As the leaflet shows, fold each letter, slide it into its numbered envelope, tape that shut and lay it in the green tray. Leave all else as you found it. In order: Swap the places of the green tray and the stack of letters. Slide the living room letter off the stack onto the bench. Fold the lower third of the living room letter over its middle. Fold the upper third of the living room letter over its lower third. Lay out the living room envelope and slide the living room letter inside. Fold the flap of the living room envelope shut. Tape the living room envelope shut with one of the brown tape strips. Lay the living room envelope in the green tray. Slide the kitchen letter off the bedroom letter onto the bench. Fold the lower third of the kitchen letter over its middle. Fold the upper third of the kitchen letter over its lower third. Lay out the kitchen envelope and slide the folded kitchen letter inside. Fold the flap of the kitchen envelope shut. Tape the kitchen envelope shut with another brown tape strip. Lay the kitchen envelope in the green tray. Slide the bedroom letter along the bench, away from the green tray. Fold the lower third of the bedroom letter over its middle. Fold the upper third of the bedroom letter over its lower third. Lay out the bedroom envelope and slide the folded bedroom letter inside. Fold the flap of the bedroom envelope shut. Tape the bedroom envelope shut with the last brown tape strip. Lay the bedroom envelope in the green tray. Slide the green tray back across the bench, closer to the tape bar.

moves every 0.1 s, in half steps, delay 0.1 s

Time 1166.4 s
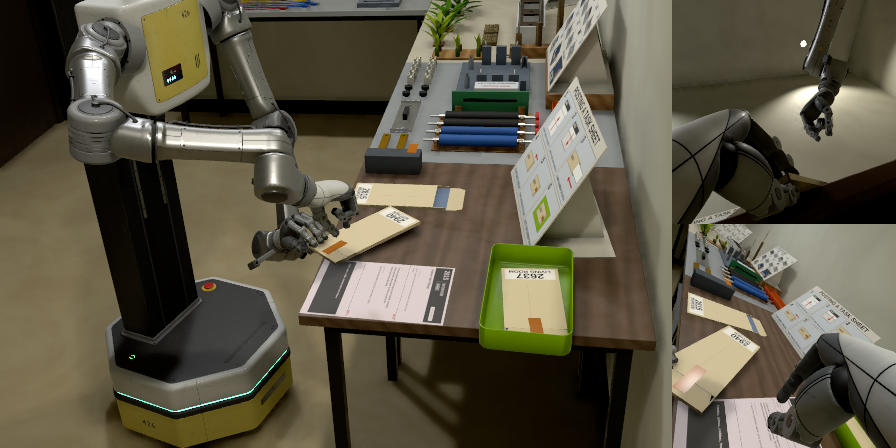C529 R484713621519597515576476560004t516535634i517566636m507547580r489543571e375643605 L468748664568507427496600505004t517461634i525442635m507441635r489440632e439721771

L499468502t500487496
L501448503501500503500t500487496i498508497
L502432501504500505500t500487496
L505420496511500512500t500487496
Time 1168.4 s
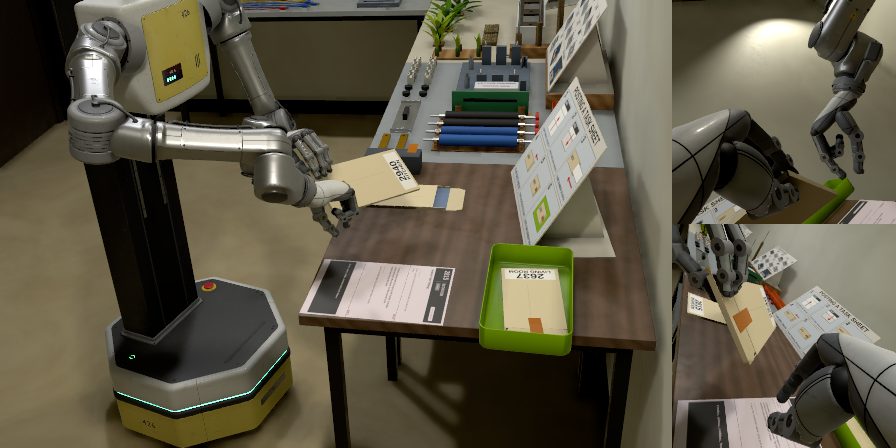C529 R484713621519597515576476560004t516535634i517566636m507547580r489543571e375643605 L473700658555559441460581542003t517461634i525441636m507441635r489441631e440723780

Lt499488497 B516482494
L500502496t499488496 B522475492
Lt499488496 B528468491
Lt499488496 B533462489
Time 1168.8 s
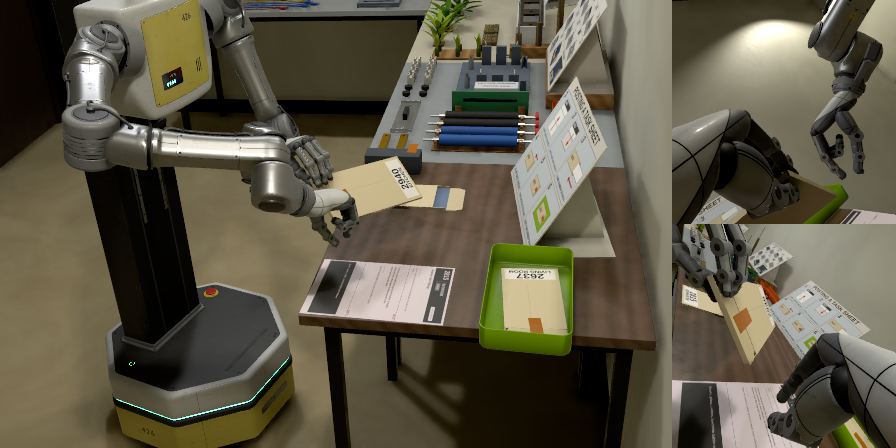C529 R485713609519597515577476559004t516535634i517566636m507547580r489543571e375643596 L474700645554559440460581543003t517461634i524441636m507441635r489442631e442723770

Lt499488496 B537456487
Lt499488496 B541452486
Lt499488496 B544449485
Lt499488496 B546447484
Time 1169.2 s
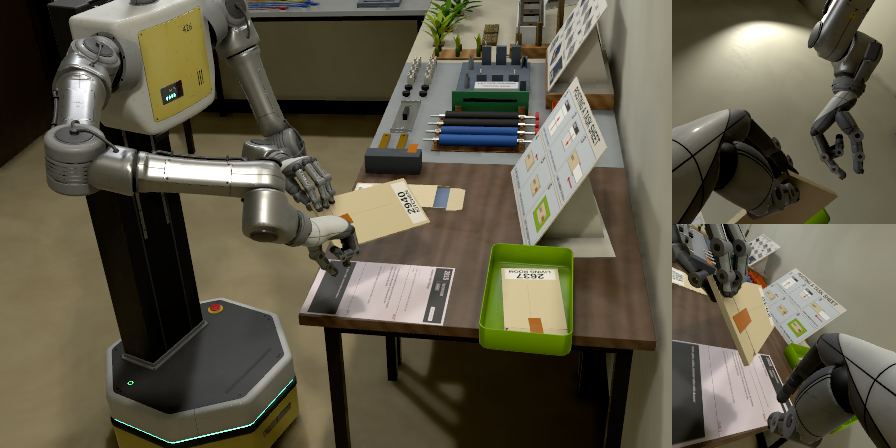C529 R484713580520597514579476556004t516535634i517566636m507547580r489543571e374643574 L475700617552559438462581545003t517461634i524441636m507441635r489442631e447723745

Lt499488496 B547445484
Lt499488496 B547445484
Lt499488496 B546446484
Lt499488496 B544449485
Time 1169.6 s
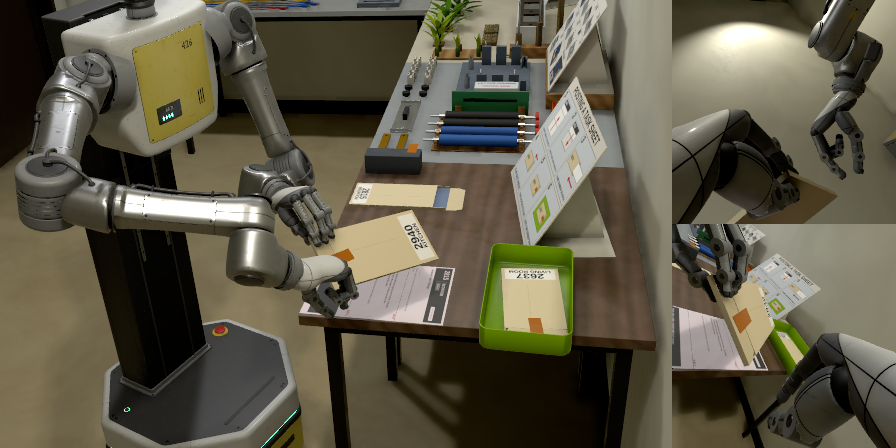C529 R482713545520597513582476552004t516535634i517566636m507547580r489543571e371643544 L474700583549559435464581546003t517461634i524441636m507441635r489442631e453723712

Lt498488496m500503499 B541452486
Lt498488496 B537456487
Lt498488496 B533462489
Lt498488496 B528468491
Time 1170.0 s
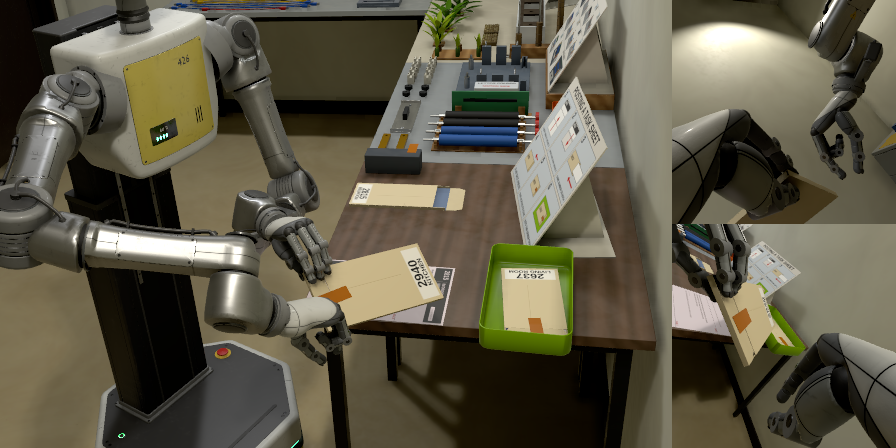C529 R478713515521597512584476549004t516535634i517566636m507547580r489543571e368642518 L472700553546559434466581548003t517461634i524441636m507441635r489442631e456723682

Lt498488496 B522475493
Lt498488496 B516482494
Lt498488496 B509489496
Lt498488496
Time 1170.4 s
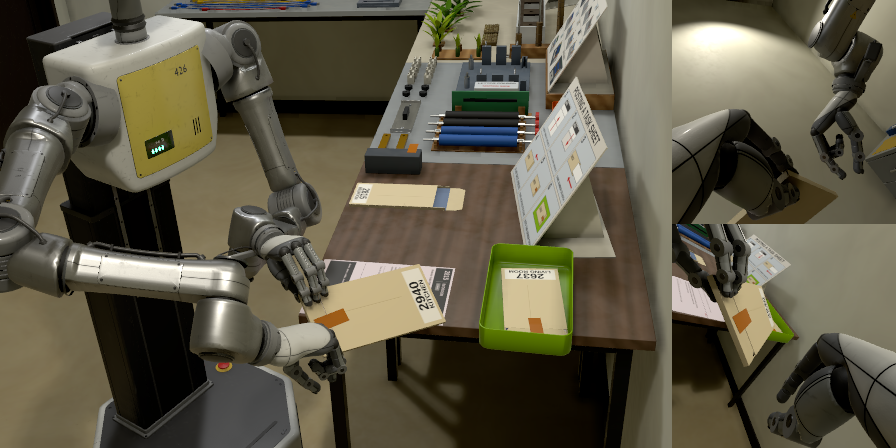C529 R477713501521597512585476547004t516535634i517566636m507547580r489543571e366642503 L471700540545559433467581549003t517461634i524441636m507441635r489442631e458723666

Lt498488496
Lt498488496
Lt498488496
Lt498488496
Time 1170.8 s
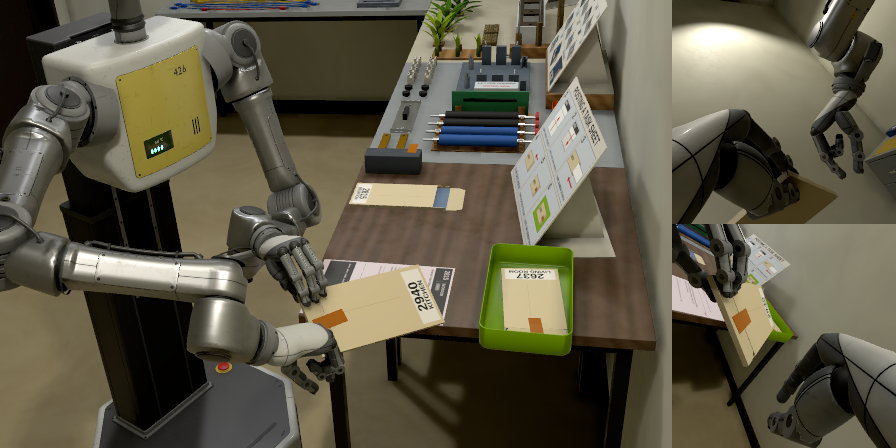C529 R476712500521597512585476547004t516535634i517566636m507547580r489543571e365642502 L471700539545558432467581548003t517461634i524441636m507441635r489442631e458723664

Lt498488496
Lt498488496
Lt498488496
Lt497488496
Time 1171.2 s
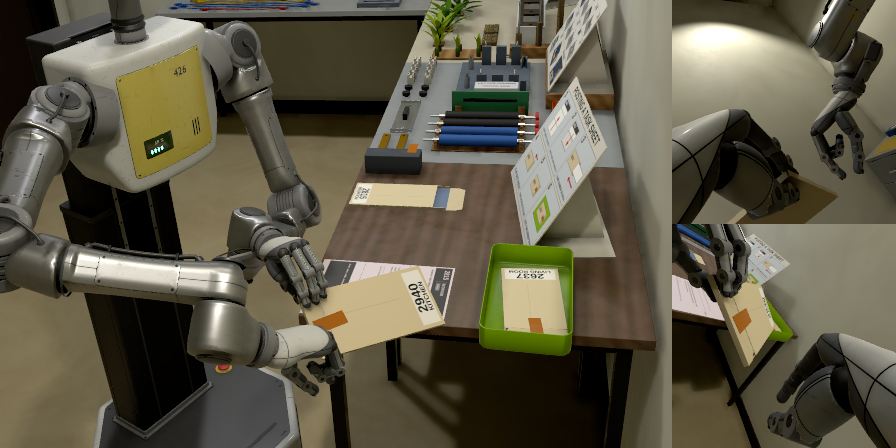C529 R476713500521597512585476547004t516535634i517566636m507547580r489543571e365643502 L471700538545559432467581548003t517461634i524441636m507441635r489442631e458723664

Lt497488496
L501498503t497489496
L514500516500492500500t497489496
L533504530503482499500t497488496
L551508547506472502500t497488497
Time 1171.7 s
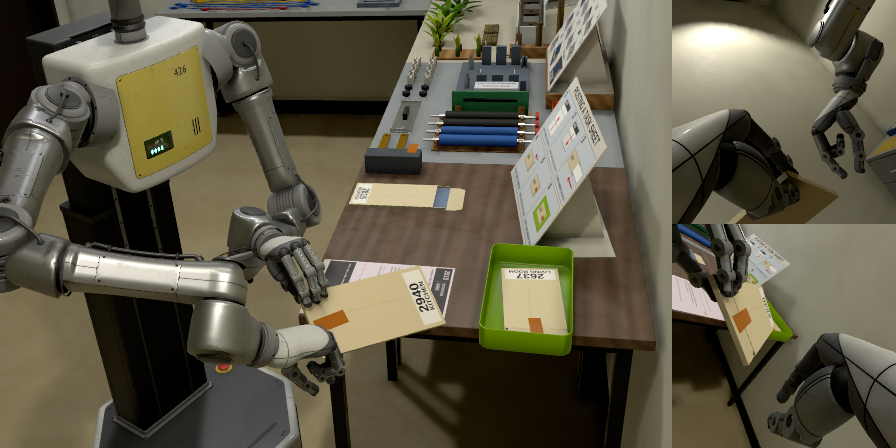C529 R476713500521597512585476547004t516535634i517566636m507547580r489543571e365643502 L472700539546559433466581548003t517461634i524442636m507441635r489442631e457723665

L565512558506464502500t497488497e485508509
L572514565507458500500t497488497e500502507
L579514567509456501500t497488496e521494504
L581514566509456501500t497488496e517494499
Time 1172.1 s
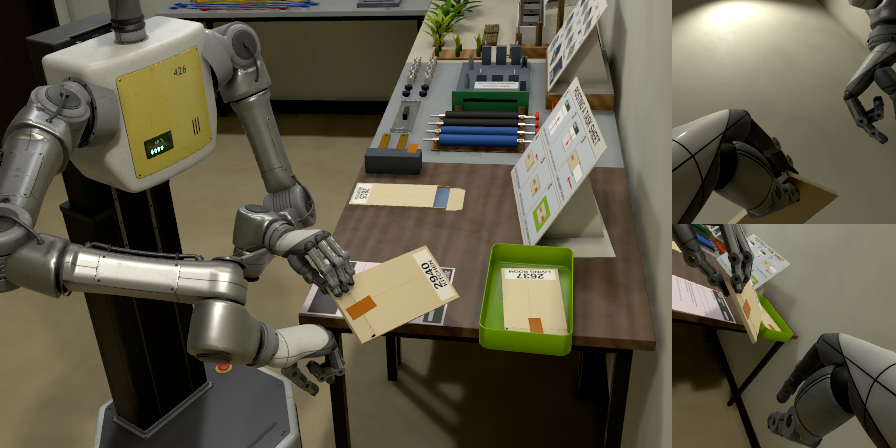C529 R476713500521597512585476547004t516535634i517566636m507547580r489543571e365643502 L483703549557561446456579543003t517461635i524442636m507441635r489442631e455725668

L581514566509456501500t497488496e505498496
L581516566509456501500t497488496e511494493
L583514563509456501500t497488496e534486491
L596512554507460500500t497488496e541482488
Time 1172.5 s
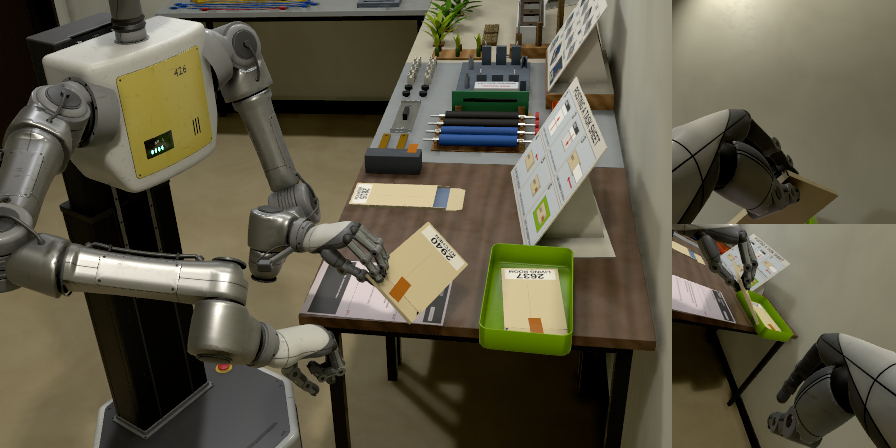C529 R476713500521597512585476547004t516535634i517566636m507547580r489543571e365643502 L503706565571565472442576531003t517461635i524442636m507441635r489442631e458724668

L604512542507464500500t497488496e537480483
L609510526507472500500t497488496
L611506511504480500500t497488496
L612504495503488499500t496488496
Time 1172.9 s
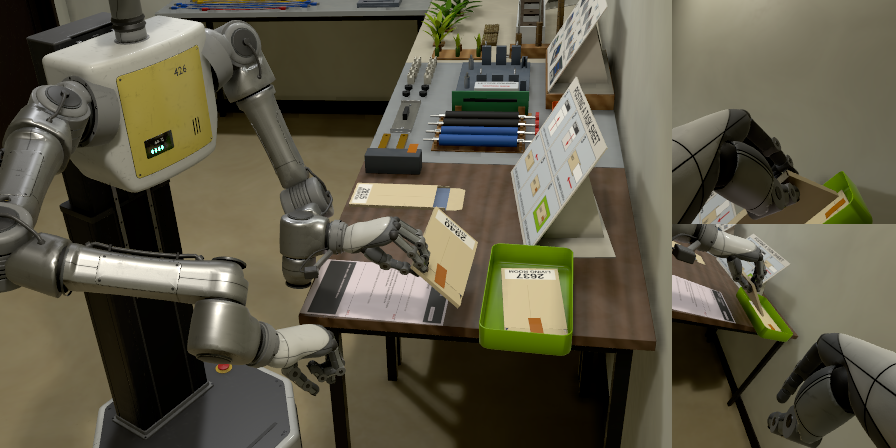C529 R476713500521597512585476547004t516535634i517566636m507547580r489543571e365642502 L521709574575566492436575520003t517461634i524442636m507441635r489442631e466721666

L612502484t496488496
L608500479t496488496
L605498477t496488496e556456472
L589498479t496488496e549458475
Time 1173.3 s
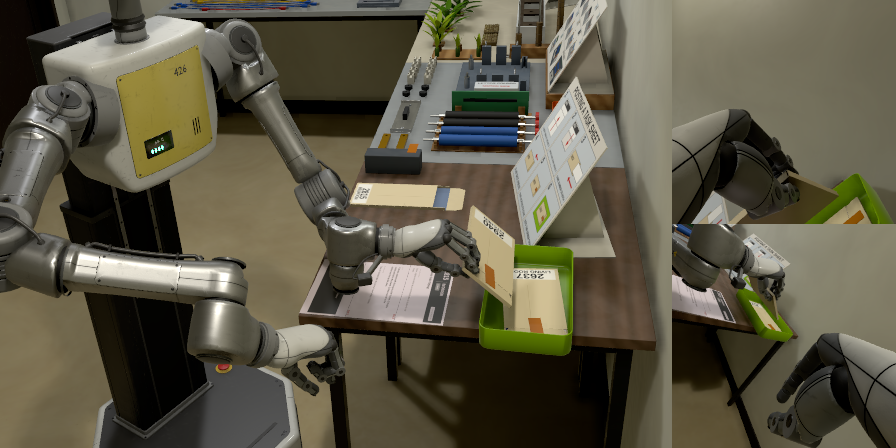C529 R476713500521597512585476547004t516535634i517566636m507547580r489543571e365642502 L547711571575566500435574517003t517461634i524442636m507441635r489442631e475714660

L572498484t496488496e538464477
L542498494t496488496
L517496499t496488496
Lt496488496
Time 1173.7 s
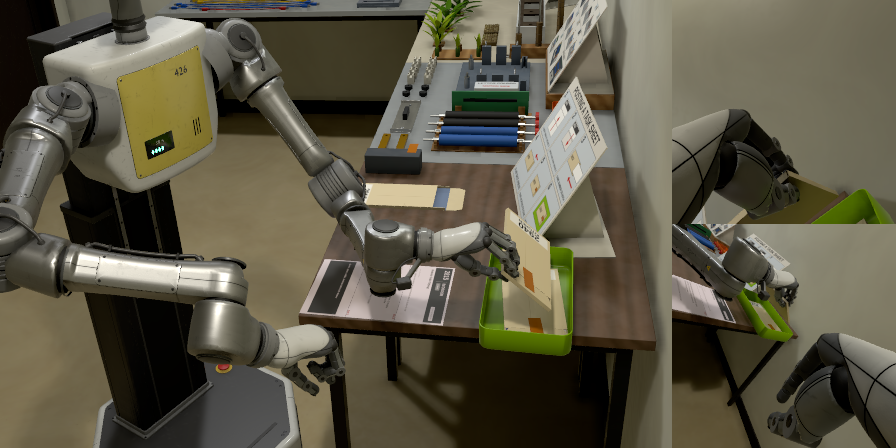C529 R476713500521597512585476547004t516535634i517566636m507547580r489543571e365642502 L562711567575566500435574517003t517461634i524442636m507441635r489442631e483707656

Lt496488496
Lt496488496
L512516500t496488496
L528538497t496488496
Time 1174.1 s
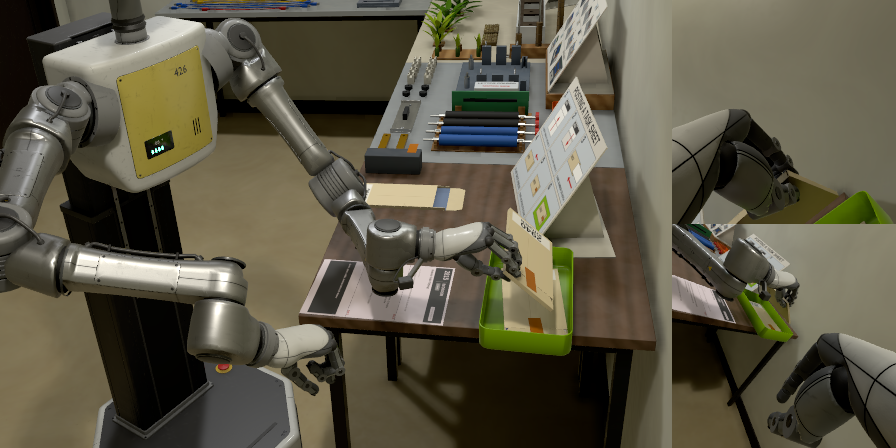C529 R476713500521597512585476547004t516535634i517566636m507547580r489543571e365643502 L563711567575566499435574517003t517461634i524442636m507441635r489442631e483707656

L534552495t496488496r500501500
L528554497t496488496i499509497
L517552499499500502500t496488496
L506546502500500504500t496488496r500502499
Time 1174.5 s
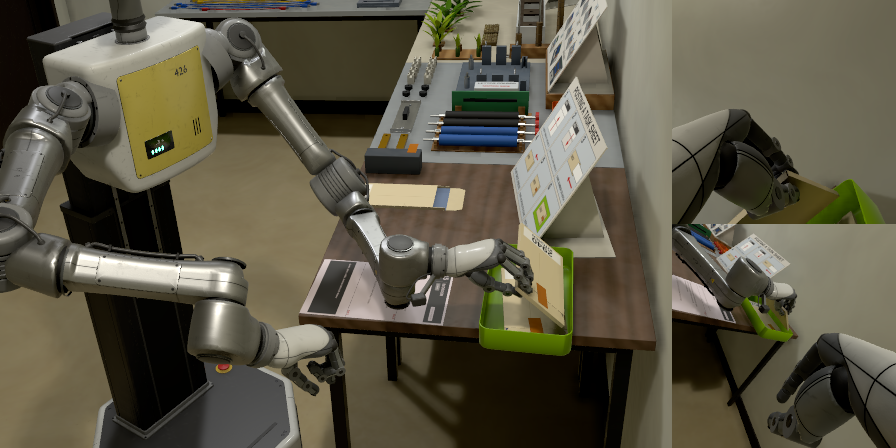C529 R476713500521597512585476547004t516535634i517566636m507547580r489543571e365643502 L568719566575566499435574517003t517461634i524442636m507441635r489441632e484705654

L492538505501500513500t496488496
L483530508505500522500t496488496
L481524507507500530500t496488496i499508497
L484522506509500534500t497487496r499500500
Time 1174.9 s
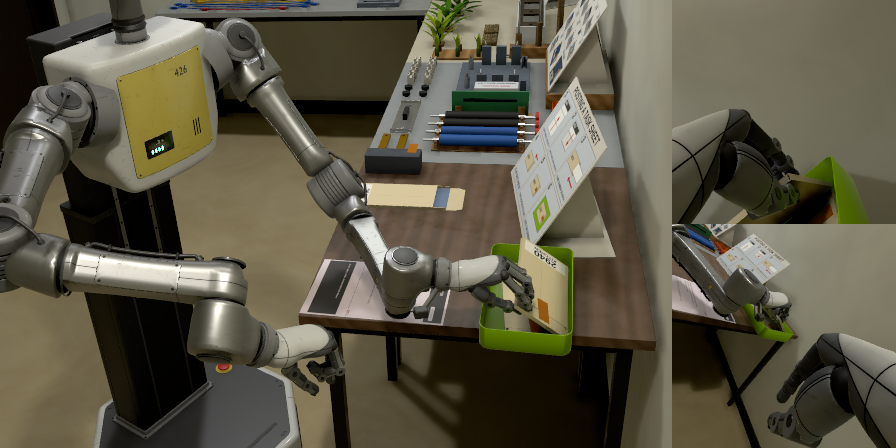C529 R476713500521597512585476547004t516535634i517566636m507547580r489543571e365642502 L568729566571570500431570517004t516462635i525442636m507442635r489442631e482706653

L490514505507500526500t497486495m499502499
L493508503t497485495i498508497m499502499r500501500
L498506503501500506500t497483495i498507497
Lt498483495
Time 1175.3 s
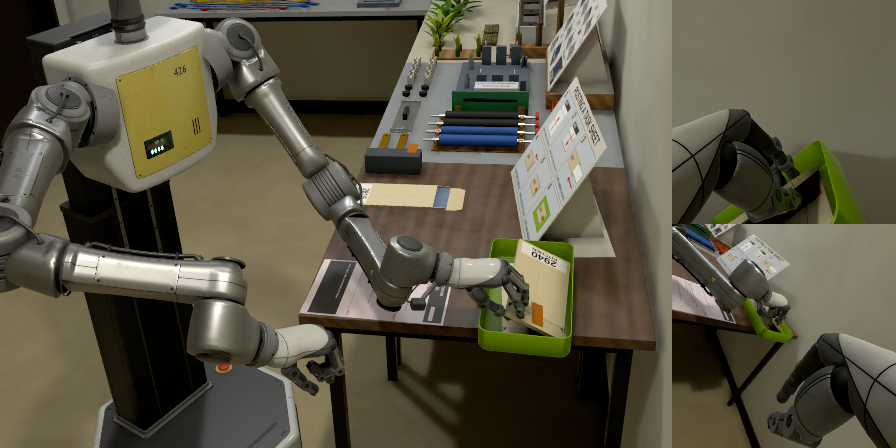C529 R476713500521597512585476547004t516535634i517566636m507547580r489543571e365643502 L565733567557582503419556520009t516466635i526442636m506440635r488443631e480707651

Lt498482495
Lt498482495
Lt498482495
Lt498483495
Lt499491498i499504499m500501500
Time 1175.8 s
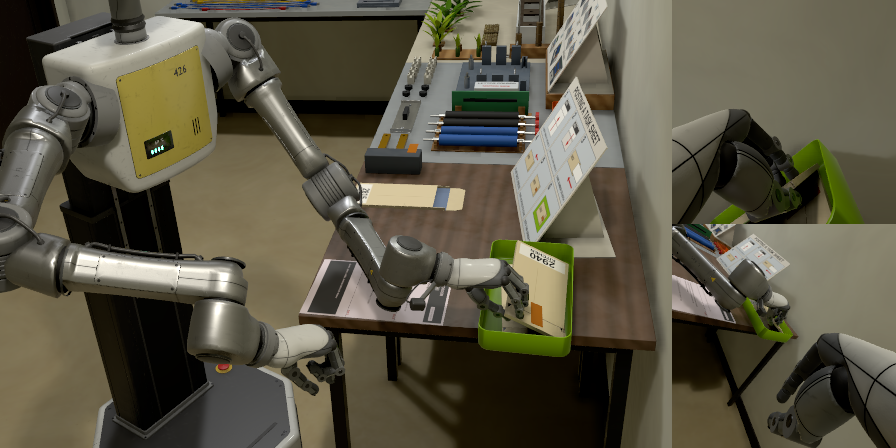C529 R476713500521597512585476547004t516535634i517566636m507547580r489543571e365643502 L565733567557582503419555520009t516466635i525442636m506440635r489443631e480707651

Lt500501500i500501500m500501500
Li500499500m500499500r500499500
hold
Lt500499500i500499500m500498500r500498500
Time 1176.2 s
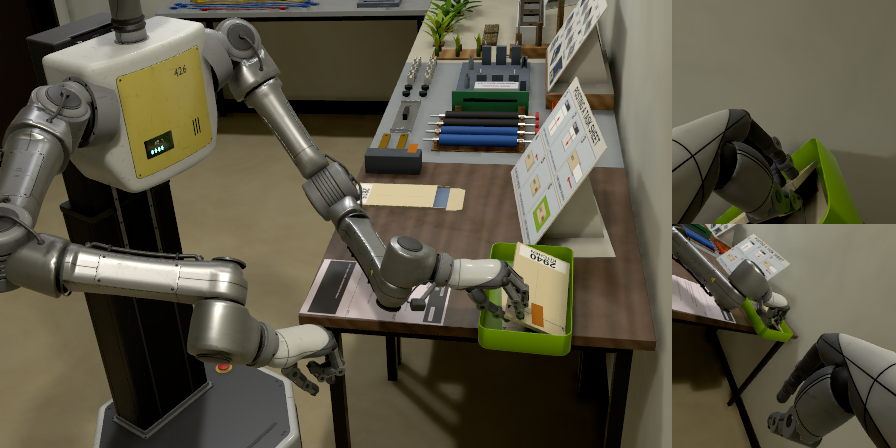C529 R476713500521597512585476547004t516535634i517566636m507547580r489543571e365643502 L565734567557582503419555520013t515470636i525441636m506440635r489443631e480707651

Lt500499499i500499500m500498500r500498500
Lt500502499i500495500m500495500r500494500
Lt500504498i500487499m500492500r500488500
Lt499507498i500483499m500489500r500487500
